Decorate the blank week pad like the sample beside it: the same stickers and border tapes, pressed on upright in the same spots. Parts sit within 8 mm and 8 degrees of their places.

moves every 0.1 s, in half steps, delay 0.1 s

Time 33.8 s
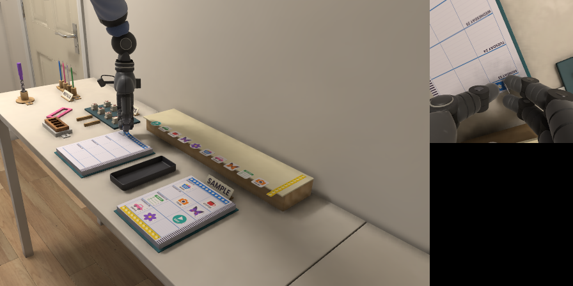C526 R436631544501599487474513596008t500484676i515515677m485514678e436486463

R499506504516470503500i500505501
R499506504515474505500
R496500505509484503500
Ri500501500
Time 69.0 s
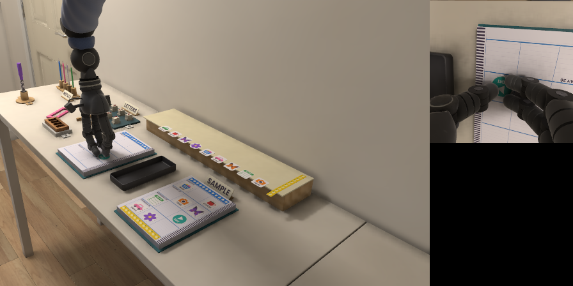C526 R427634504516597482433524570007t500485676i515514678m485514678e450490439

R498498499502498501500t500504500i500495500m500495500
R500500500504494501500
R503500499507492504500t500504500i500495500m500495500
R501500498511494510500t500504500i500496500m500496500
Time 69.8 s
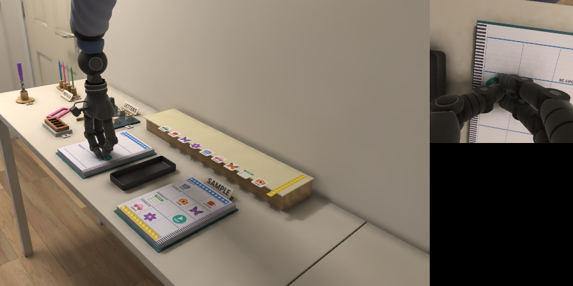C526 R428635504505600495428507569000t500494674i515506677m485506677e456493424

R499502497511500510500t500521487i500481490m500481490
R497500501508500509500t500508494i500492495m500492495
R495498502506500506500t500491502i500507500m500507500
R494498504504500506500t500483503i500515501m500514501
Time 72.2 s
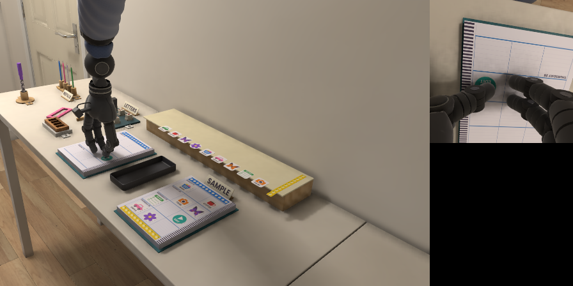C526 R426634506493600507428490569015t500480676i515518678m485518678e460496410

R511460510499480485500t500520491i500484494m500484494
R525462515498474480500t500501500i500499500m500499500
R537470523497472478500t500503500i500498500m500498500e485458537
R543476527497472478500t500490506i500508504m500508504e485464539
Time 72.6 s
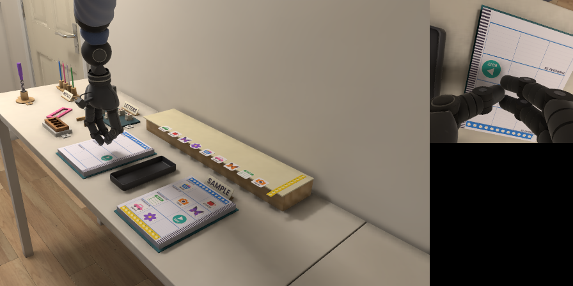C526 R430627509503600506417499556000t500491673i515509675m485509675e458489414

R542480525497470478500t500493503e487472533
R539484522498470476500m500505502e484472535
R537484523498472476500
R533484522498472476500
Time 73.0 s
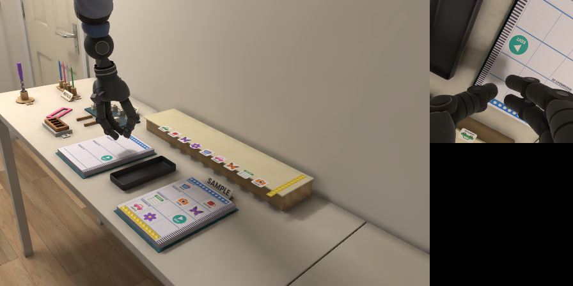C526 R441623514519598506408515536010t500483676i515515678m485515678e455481422

R531486521500470477500
R533488520500470477500
R535490520498472476500
R533490522498472476500e502516505
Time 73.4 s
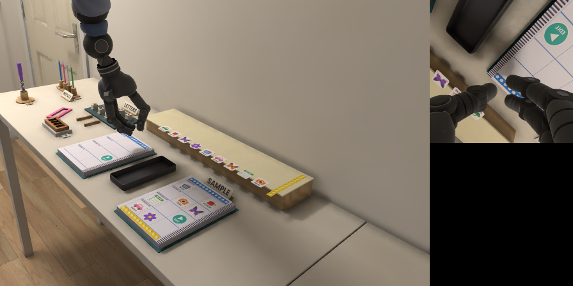C526 R449620519533594511406532514010t500483676i515515678m485516678e452476427

R533492522500470477500e509524492
R537494517499472478500e506514494
R536492519498472476500e507518492
R536494519498472476500e515536482
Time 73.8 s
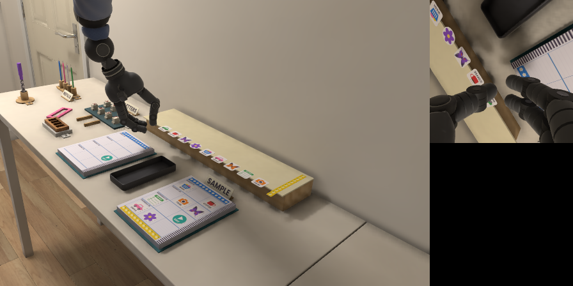C526 R458619523545587518412547493010t500483676i515515678m485516678e452478428

R535502514500474477500
R535518508504486476500e511542493
R533536503508496477500e515574493
R523538500506500483500e513570494
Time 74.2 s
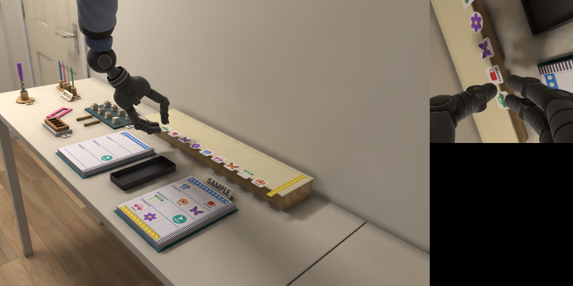C526 R467622526557578525424561481011t500482676i515515678m485516678e454485426

R513528498505502487500
R504512501
hold
R496498499
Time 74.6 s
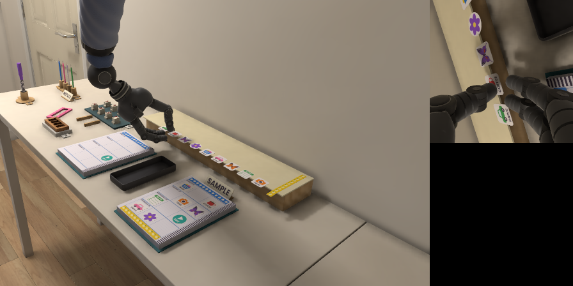C526 R470627526563573527428568483011t500482676i515515678m485516678e456494426

hold
hold
hold
R502498501501500498500
R506498502
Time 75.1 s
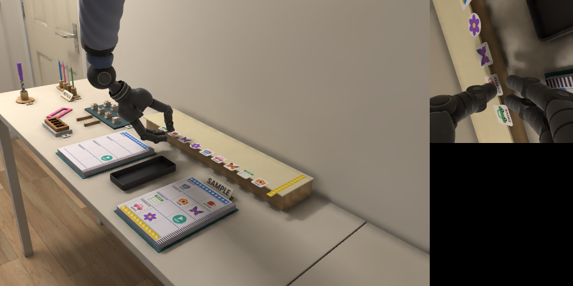C526 R470627526563573527428568483011t500482676i515515678m485516678e456495426

R506498502
R504496501
R502494501
R502490501
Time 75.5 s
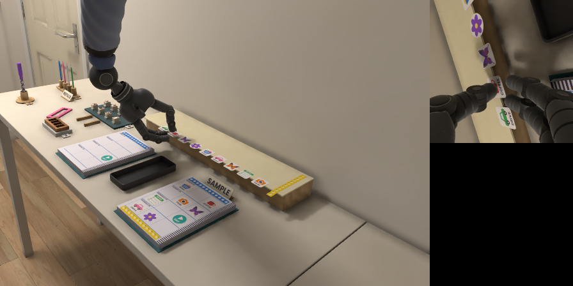C526 R472627526563573527429568483011t500482676i515515678m485516678e456495426

R502488501
R500490500
R500492500
R500490500
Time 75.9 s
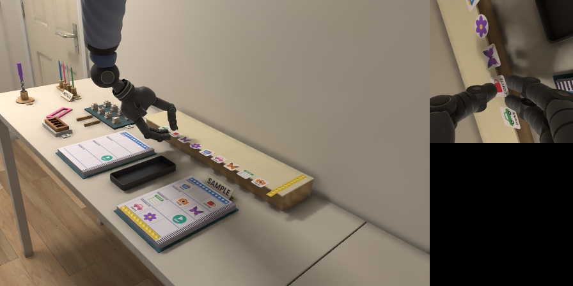C526 R473626526563573527429568483011t500482676i515515678m485516678e456494425

R497486501
R497480501
R496470501
R494460500
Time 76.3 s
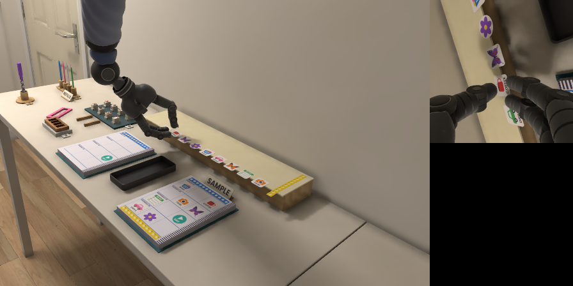C526 R473623526563573527429568483011t500482676i515515678m485516678e456492424

R492452499e498472493
R487450500i500499500e497466490
R468458500499500504500t500503499i500497499m500497499e496476499
R455476495495502509500t500502500i500499500m500498500e496486505
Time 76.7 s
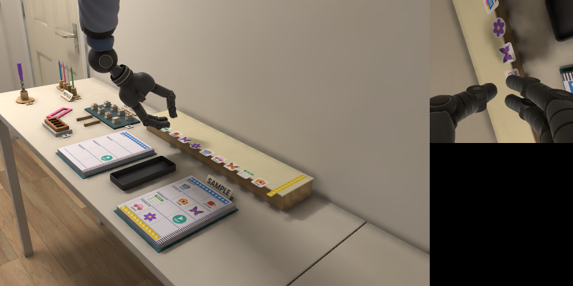C526 R472614526563573528429568483011t500482676i515515678m485516678e456486423

R469510474492510512500t500504499i500496499m500496499e497502508
R492538455489518513500t500508497i500493497m500493497
R503544448487522514500t500500501i500501500m500500501
R503534454487520513500i500503501m500502501
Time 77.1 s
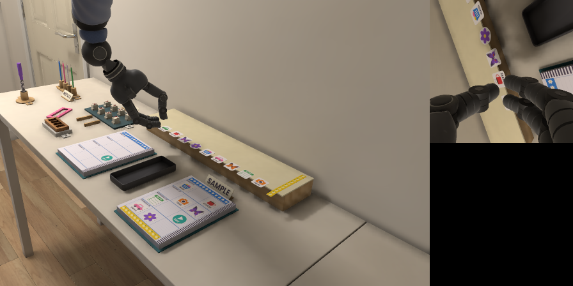C526 R466616520558579520422561485002t500487675i515511677m485512677e455485424

R500522464490514509500
R498510476494510506500
R496502486t500499500
R497500497497502501500
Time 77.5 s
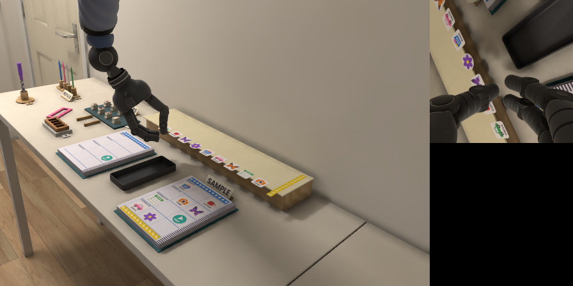C526 R467622512553584508416554490006t500485677i515514678m485514678e456488423

hold
hold
hold
hold
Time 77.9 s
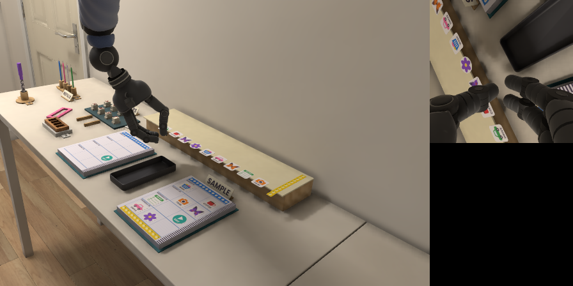C526 R467622511553585506416553491007t500485677i515514678m485514678e456488424

hold
hold
hold
hold
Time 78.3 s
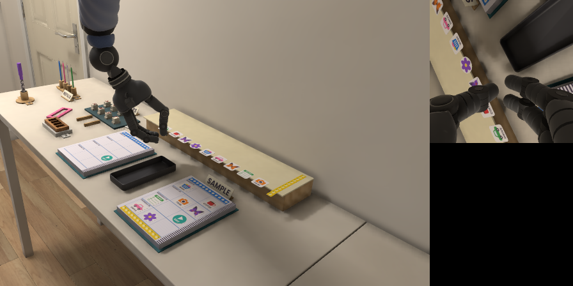C526 R467622511553585506416553491007t500485677i515514678m485514678e456488424

hold
hold
hold
hold
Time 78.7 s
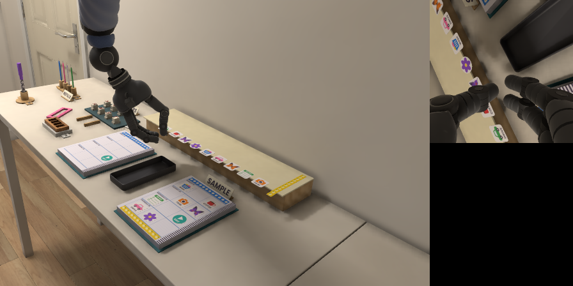C526 R467622511553585506416553491007t500485677i515514678m485514678e456488424

hold
hold
hold
hold
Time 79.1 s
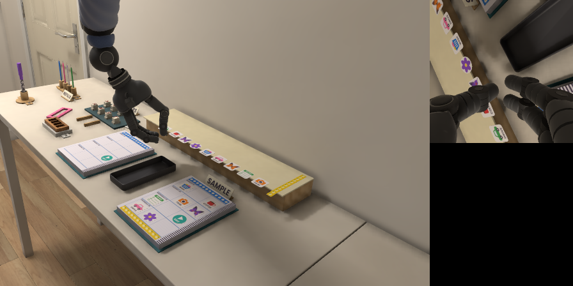C526 R467622511553585506416553491007t500485677i515514678m485514678e456488424

hold
hold
hold
hold
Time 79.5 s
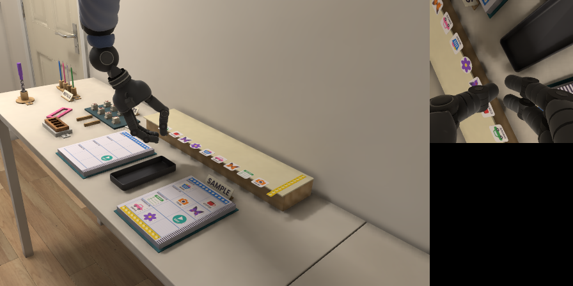C526 R467622511553585506416553491007t500485677i515514678m485514678e456488424

hold
hold
hold
R484500503
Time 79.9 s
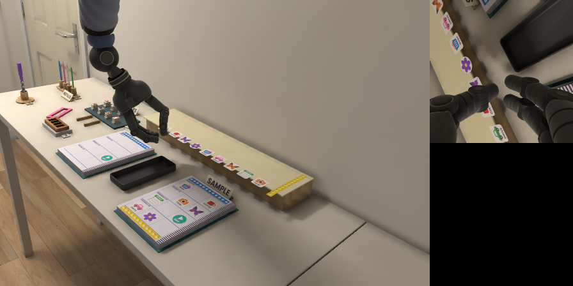C526 R467622511553585506416553491007t500485677i515514678m485514678e456488424

R470504507499500502500
R456508510
R450506510499500502500
R452504511
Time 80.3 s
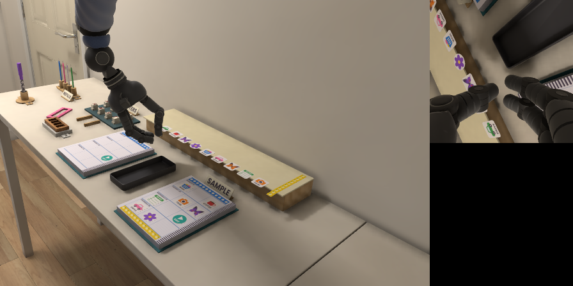C526 R461623512552585506415552490007t500485677i515514678m485514678e455490427

R459504509499502502500e492504525
R461508508
R466510507499500502500
R468512506
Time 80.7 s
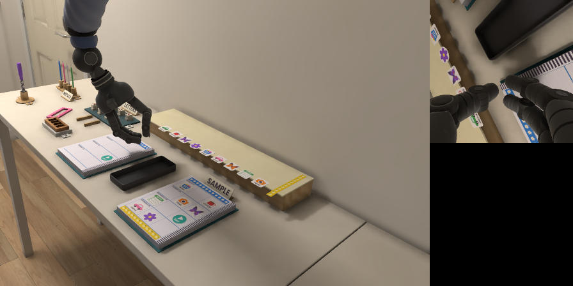C526 R452625514551586506415551491007t500485677i515514678m485514678e453491433

R468514506499500504500
R470518507
R475520504501500503500
R478518503
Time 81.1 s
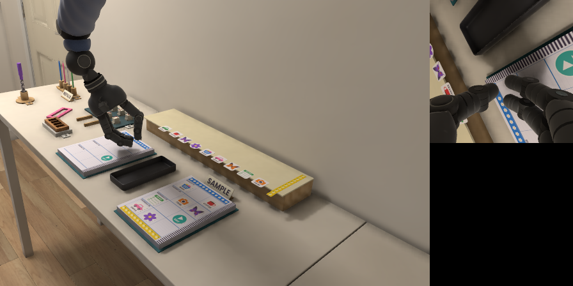C526 R446629516549587505414549491007t500485677i515514678m485514678e452494437

R482514502
R489508502
R495502502
hold
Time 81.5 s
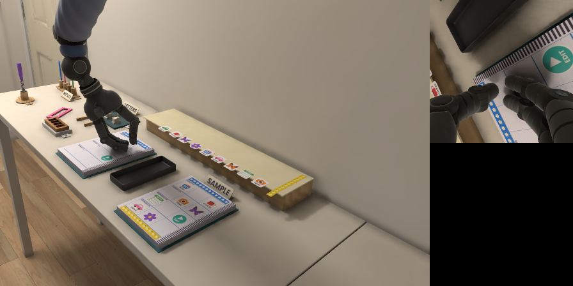C526 R443633516549587506413549491007t500485677i515514678m485514678e451497439

hold
hold
hold
hold
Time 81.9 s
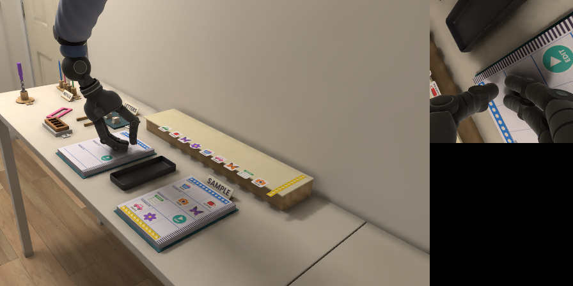C526 R443633516548587506413549491007t500485677i515514678m485514678e451497439

hold
hold
hold
hold
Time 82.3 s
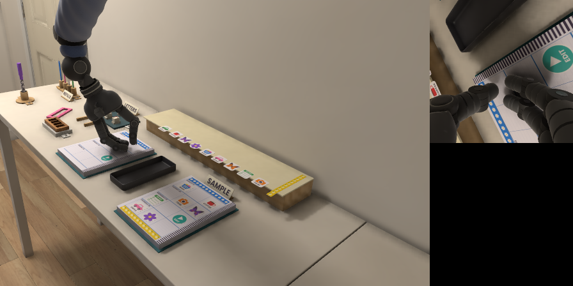C526 R443633516548587506413549491007t500485677i515514678m485514678e451497439

hold
hold
hold
hold
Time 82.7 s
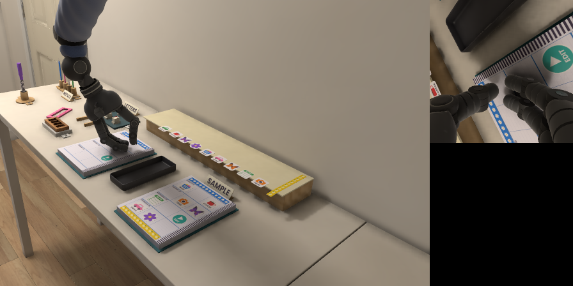C526 R443633516548587506413549491007t500485677i515514678m485514678e451497439

hold
hold
hold
hold
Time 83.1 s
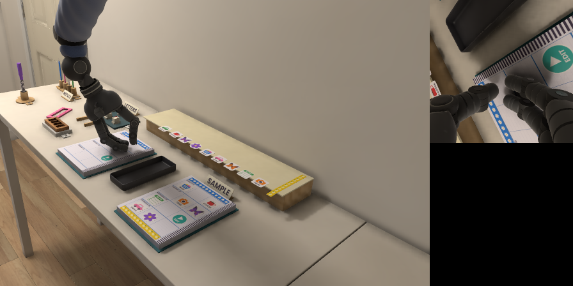C526 R443633516548587506413549491007t500485677i515514678m485514678e451497439

hold
hold
hold
hold
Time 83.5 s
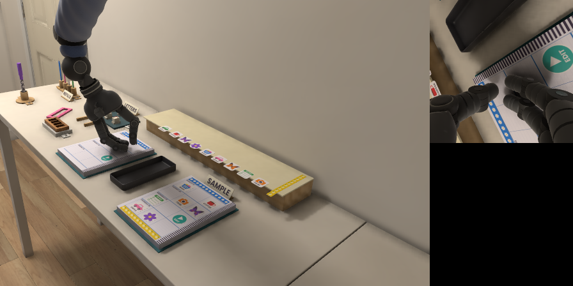C526 R443633516548587506413549491007t500485677i515514678m485514678e451497439

hold
hold
hold
hold
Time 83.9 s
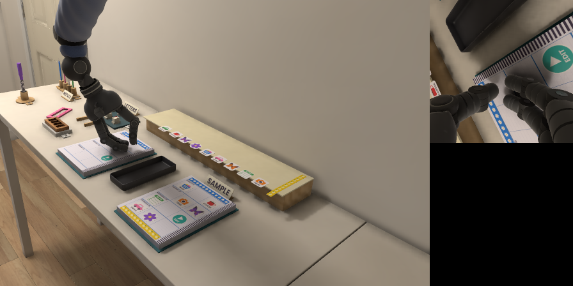C526 R443633516548587506413549491007t500485677i515514678m485514678e451497439

hold
hold
hold
hold
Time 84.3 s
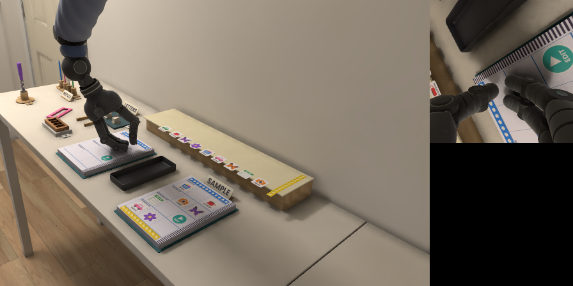C526 R443633516548587506413549491007t500485677i515514678m485514678e451497439

hold
hold
hold
hold
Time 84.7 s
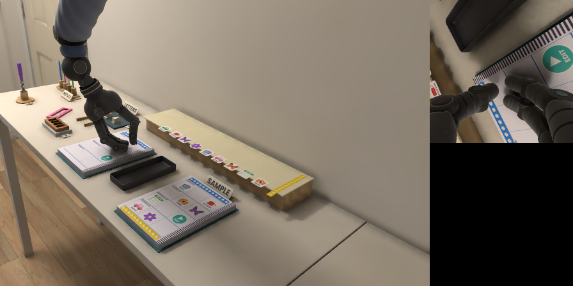C526 R443633516548587506413549491007t500485677i515514678m485514678e451497439

hold
hold
hold
hold
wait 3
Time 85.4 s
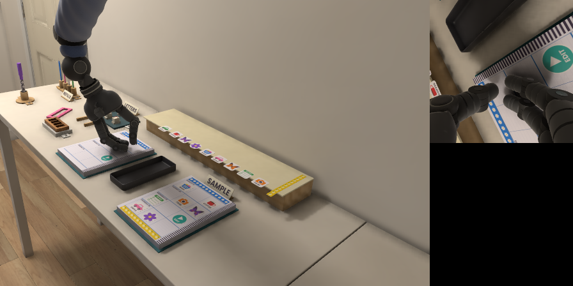C526 R443633516548587506413549491007t500485677i515514678m485514678e451497439

hold
hold
hold
hold
hold
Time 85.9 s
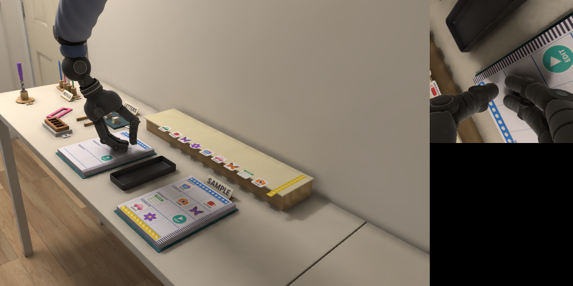C526 R443633516548587506413549491007t500485677i515514678m485514678e451497439

hold
hold
hold
hold
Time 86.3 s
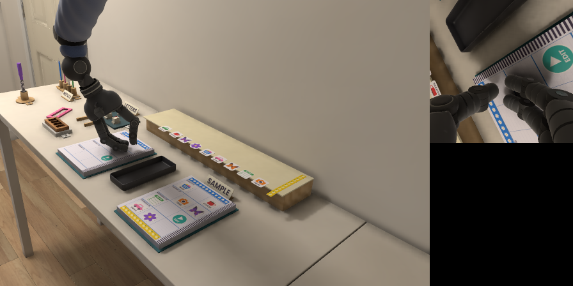C526 R443633516548587506413549491007t500485677i515514678m485514678e451497439

hold
hold
hold
hold
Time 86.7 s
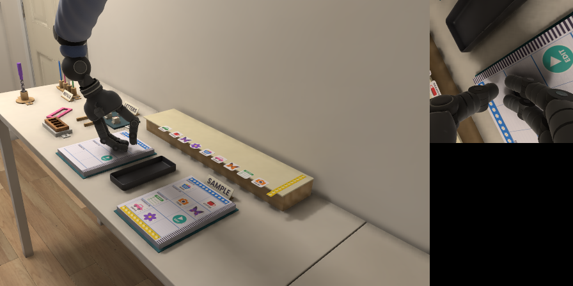C526 R443633516548587506413549491007t500485677i515514678m485514678e451497439

hold
hold
hold
hold
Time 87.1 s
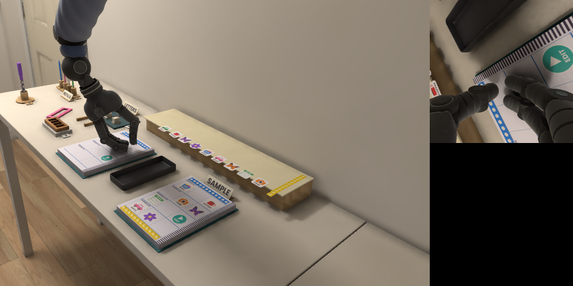C526 R443633516548587506413549491007t500485677i515514678m485514678e451497439

R494484500t500498500i500502500m500502500
R496468501501498498500
R516454510503492497500
R542448519506488496500e510464463
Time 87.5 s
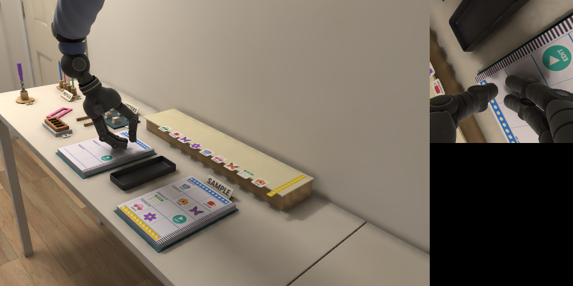C526 R442630516549587506413549490009t500483677i515515678m485515678e451495438

R565452526508484494500
R576464532509482492500
R579478533510482489500
R573492529511484487500e517510457
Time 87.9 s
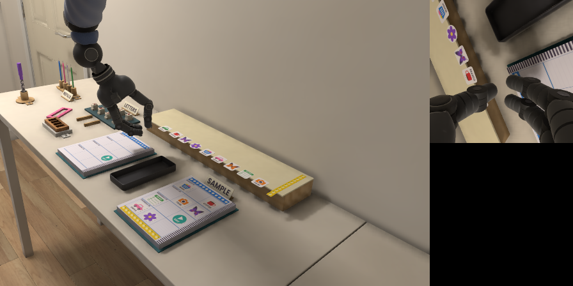C526 R456621522551584516417553483010t500483677i515516678m485516678e454488428

R554514516510490482500e510518476
R532532505508496482500
R519536500508500484500
R513526500506502487500
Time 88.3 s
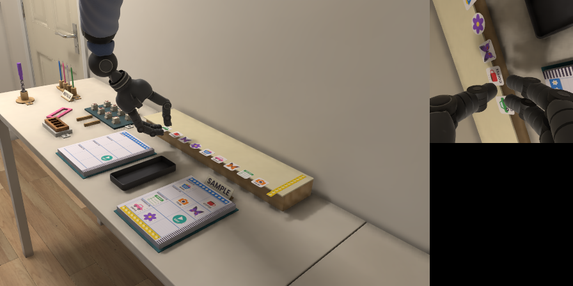C526 R469623526558577525425563481011t500483677i515516678m485516678e456492425

R503516497
R498502499
hold
hold
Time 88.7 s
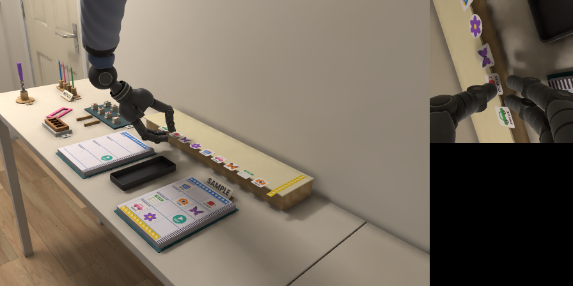C526 R471627526563573527428568483011t500483677i515516678m485516678e456495425

hold
hold
hold
hold
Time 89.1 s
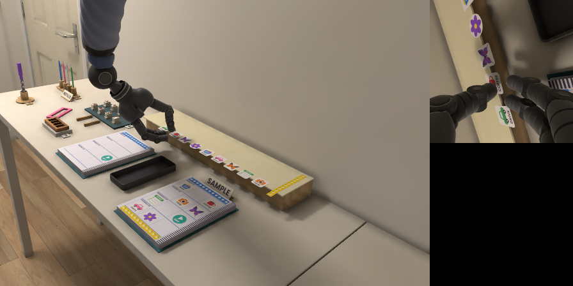C526 R471627526563573527428568483011t500483677i515516678m485516678e456495425

hold
hold
hold
hold
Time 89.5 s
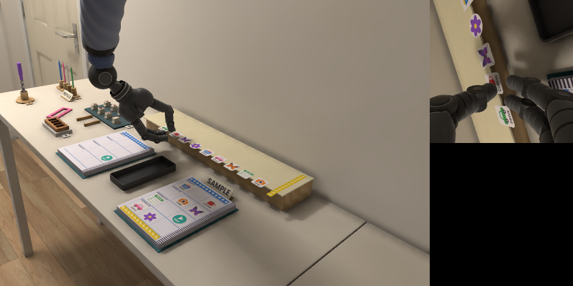C526 R471627526563573527428568483011t500483677i515516678m485516678e456495425

hold
hold
hold
hold
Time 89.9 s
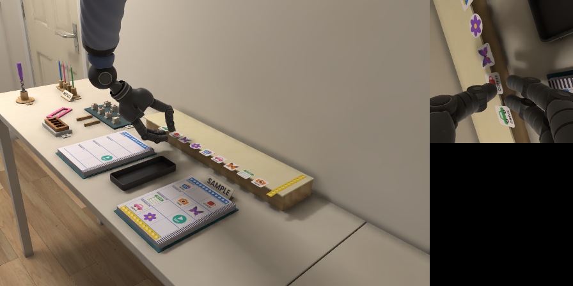C526 R471627526563573527428568483011t500483677i515516678m485516678e456495425

hold
hold
hold
R500498500501508498500
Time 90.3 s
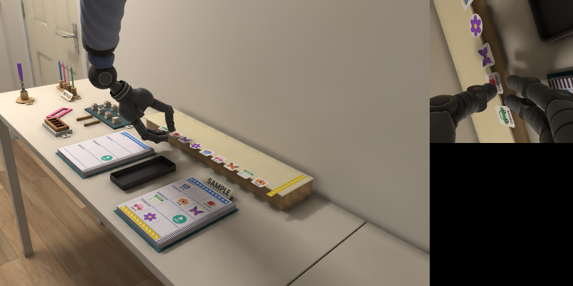C526 R471627526563573527428568483011t500483677i515516678m485516678e456495425

R504500499501514498500
R504500501498510499500
R504498499
R503494499
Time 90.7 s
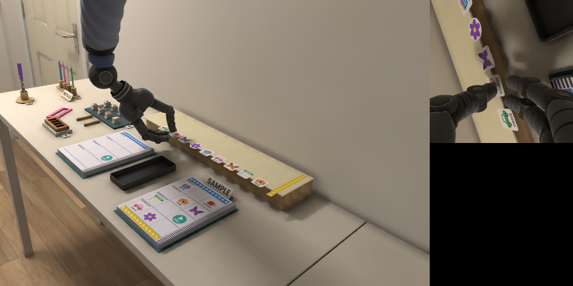C526 R472627526565573523428568488011t500483677i515516678m485516678e455497429

R501492498
R500490500
R502490501
R500492500
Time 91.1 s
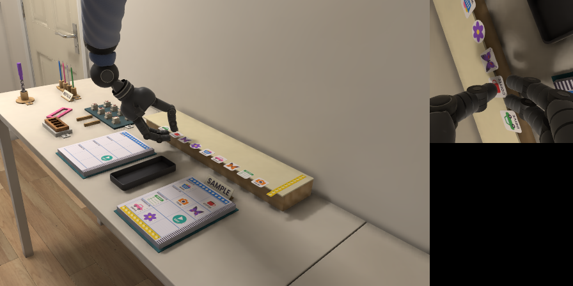C526 R473626526565573522428568488011t500483677i515516678m485516678e455496428

R497494501
R497494501
hold
hold
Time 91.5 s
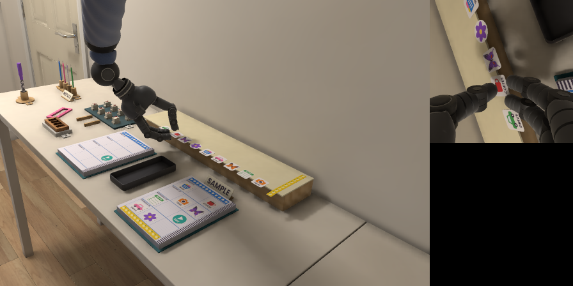C526 R474625526565573522428568488011t500483677i515516678m485516678e455496428

hold
R498496499
R500492500
R500488500
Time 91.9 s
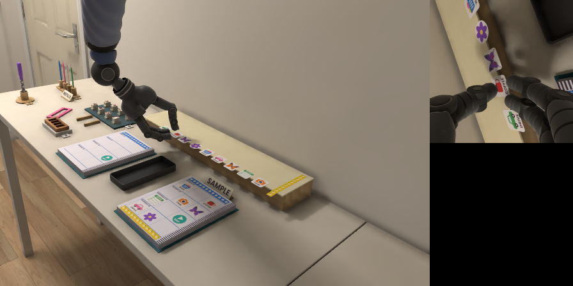C526 R474625526565573522428568488011t500483677i515516678m485516678e455496428

R497484501
hold
R497492501
hold
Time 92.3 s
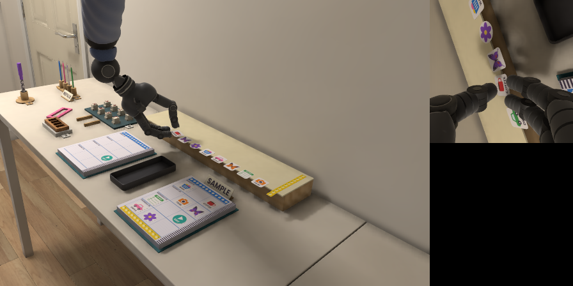C526 R474623526565573522428568488011t500483677i515516678m485516678e455494427

hold
R496480501
R494462500e499478497
R491452501e498470495
